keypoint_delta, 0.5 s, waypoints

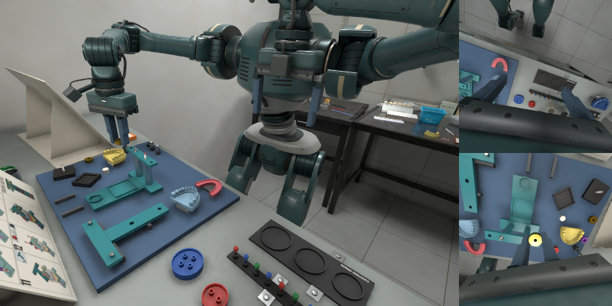R -280 255 559, 0 100 0, -94 0 34, 24. L 114 144 467, 0 100 0, 80 0 -60, 110. Base. Camera 1249, 1 46 89, 100 -3 0

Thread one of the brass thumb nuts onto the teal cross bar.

R571503468482501517523501483 L500500500 B500500500
